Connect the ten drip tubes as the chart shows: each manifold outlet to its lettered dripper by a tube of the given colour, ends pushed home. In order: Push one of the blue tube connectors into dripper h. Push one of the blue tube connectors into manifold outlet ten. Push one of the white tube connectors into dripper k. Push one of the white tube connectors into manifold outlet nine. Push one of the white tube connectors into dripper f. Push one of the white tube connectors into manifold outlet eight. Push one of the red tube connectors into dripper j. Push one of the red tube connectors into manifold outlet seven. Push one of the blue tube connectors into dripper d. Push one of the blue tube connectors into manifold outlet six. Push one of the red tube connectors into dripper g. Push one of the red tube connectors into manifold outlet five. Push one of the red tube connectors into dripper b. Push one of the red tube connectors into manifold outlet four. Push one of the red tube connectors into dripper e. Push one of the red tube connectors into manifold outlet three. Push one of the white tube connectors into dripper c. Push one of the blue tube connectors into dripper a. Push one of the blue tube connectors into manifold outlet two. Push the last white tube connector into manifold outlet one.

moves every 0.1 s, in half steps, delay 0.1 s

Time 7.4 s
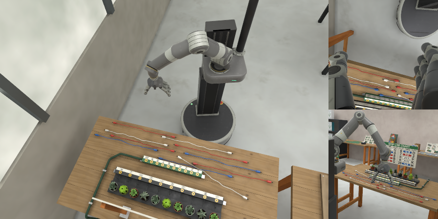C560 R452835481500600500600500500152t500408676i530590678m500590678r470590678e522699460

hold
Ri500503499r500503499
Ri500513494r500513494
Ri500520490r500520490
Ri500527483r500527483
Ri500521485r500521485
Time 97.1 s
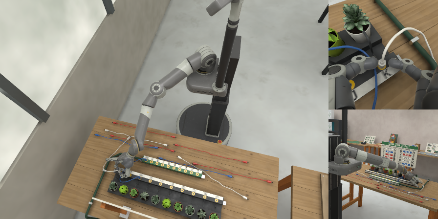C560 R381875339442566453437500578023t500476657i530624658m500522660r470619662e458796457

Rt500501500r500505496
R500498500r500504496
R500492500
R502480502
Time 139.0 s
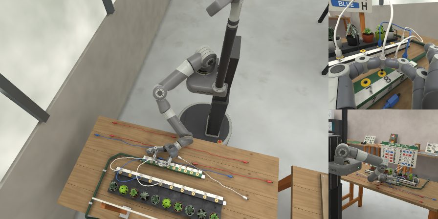C560 R448869355419506442441500581005t500484658i530595676m500512661r470595676e461799455

R500510500
R500512502
R500512502
R500508500
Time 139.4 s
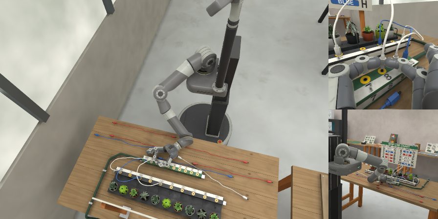C560 R448871355419506442441500581005t500484658i530595676m500512661r470595676e461801455

hold
hold
hold
R500506502
R500510502
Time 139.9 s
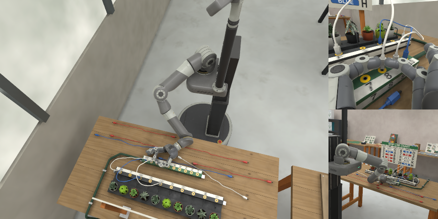C560 R448872355419506441441500581005t500484658i530595676m500512661r470595676e462801455

R500514502
R500516502
R500520502e508502492
R500522502e510498486
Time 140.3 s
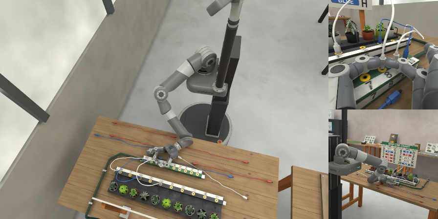C560 R448873355419505441441500581005t500484658i530595676m500512661r470595676e462802454

R500526502e511498482
R500528500e510500486
R500522502e510502486
Re508504490
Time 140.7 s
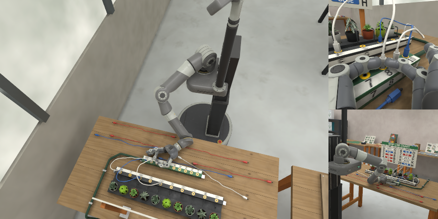C560 R448874355419504441441500581005t500484658i530595676m500513661r470595676e464800451

hold
hold
R500510502t500508495m500486492
R500500502t500501500m500499500
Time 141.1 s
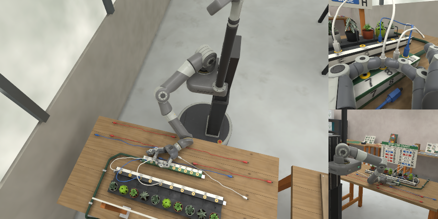C560 R448874355419505441441500581005t500484658i530595676m500512661r470595676e464800450

R500498500t500498500m500501500
Rt500497500m500503500
R498500500t500496500m500504500
R498500500t500492500i500508496m500509500r500509496
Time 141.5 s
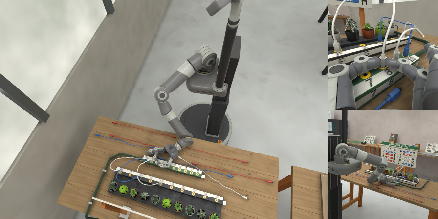C560 R448874355419506442441500581011t500481658i530595676m500515661r470595676e464799451

Rt500494500i500517491r500517491
Rt500497500i500517490m500504500r500520488
Ri500514490r500518487
Ri500510492m500500499r500513490
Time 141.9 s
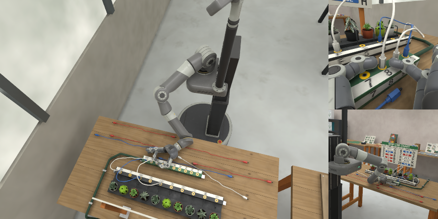C560 R448874355419506442441500581022t500476658i530613667m500522661r470615665e463799451

R506496504i500511491r500509493
R512490510500500498500i500508493r500505496
R521478515500500492500
R527462519500498486500i500503498
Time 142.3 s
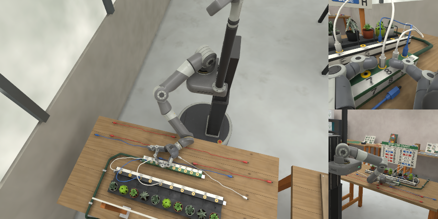C560 R450873356419507442441501581022t500476658i530623658m500522660r470624657e463799452

R529442521501498476500r500501499
R525424521501498466500r500502498
R517408515500498456500e454392554
R510404514502498450500e458374561
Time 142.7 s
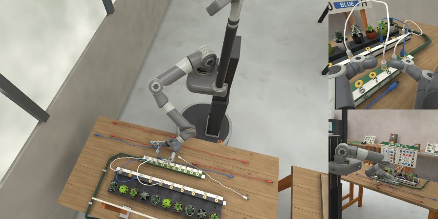C560 R456859361424525440442513580022t500476658i530625657m500522660r470623659e455788459

R513416524504500448500r500503497
R515434535504502446500r500502498
R522458553506504446500t500502499i500499501m500497499r500501499
R528482569508506448500t500500499i500500499m500500501r500502498
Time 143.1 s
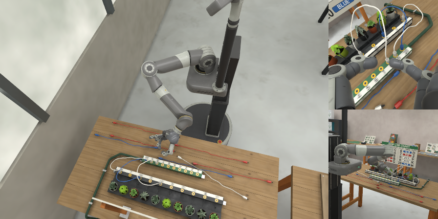C560 R459843367439554442452532581022t500476658i530625657m500522660r470622659e448764475

R533500579510510450500t500502499i500499500m500497499r500502498
R533510581514514449500t500500501i500502498m500500501r500504496e495468576
R531520575518518453500i500503497e498476556
R528530567520522455500i500503497e501480534
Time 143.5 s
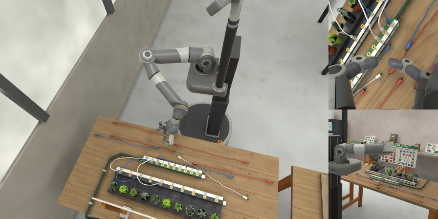C560 R467844385459578453473539588019t500477658i530621661m500520660r470621660e445754493

R526542559525526457500i500505496r500503497e501488516
R522550553527528459500e500500502
R520556551529528463500i500505496e500506490
R520562547529528465500i500503497r500503497e497516484
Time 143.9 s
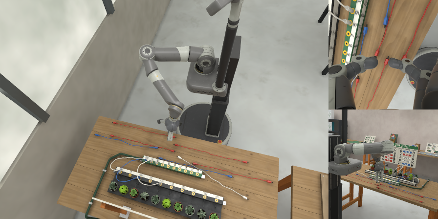C560 R473854398478594474502527596020t500477658i530623659m500521660r470620661e445752497

R517566541527526469500e497524480
R515566537525524473500t500500499e497534478
R511560528519518481500r500503497e497536480
R507552518514510490500e497534484
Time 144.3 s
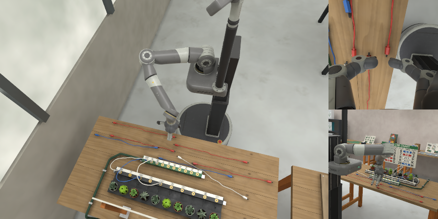C560 R477870408497600497525504597020t500477658i530625657m500521660r470619662e444759493

R504540510506504494500r500503497
R502526504502502498500r500506494
R498512500r500507494
R500504500
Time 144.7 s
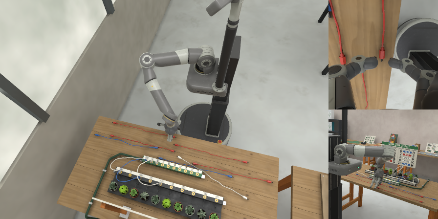C560 R477876410500600500528500596020t500477658i530625657m500521660r470618663e444763492

Rr500504497
Rr500503497
R500500500
R500508500
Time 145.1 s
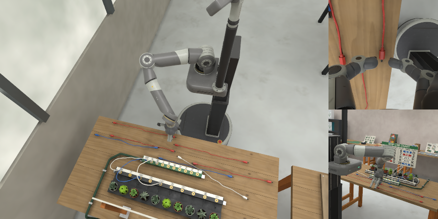C560 R477876410500600500528500596020t500477658i530625657m500521660r470624658e444763492

R500520500
R500530500
R500534500
R500530500
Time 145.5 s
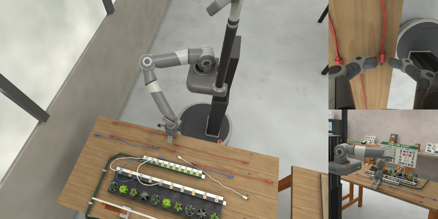C560 R477883409500600500527500596020t500477658i530625657m500521660r470625657e444767490

R500524500e498526502
R500516500
R500510500
hold
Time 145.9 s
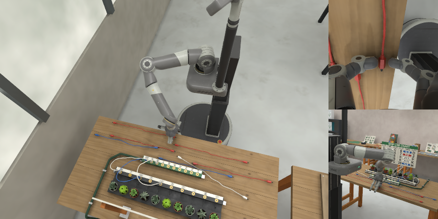C560 R477887409500600500527500596020t500477658i530625657m500521660r470625657e444771490

hold
Rt500504500m500495499
R500500500t500505500
Rm500495500
Rt500504500m500495500
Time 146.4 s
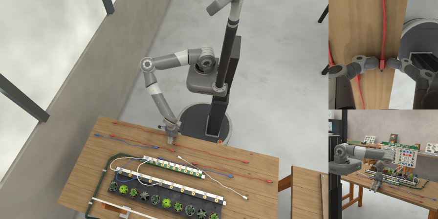C560 R477887409500600500528500596014t500480658i530625657m500517660r470625657e444771490

Rt500503500m500495500
Rt500500501m500498500
Rt500501498i500497502m500496497r500497502
Ri500495504r500495504
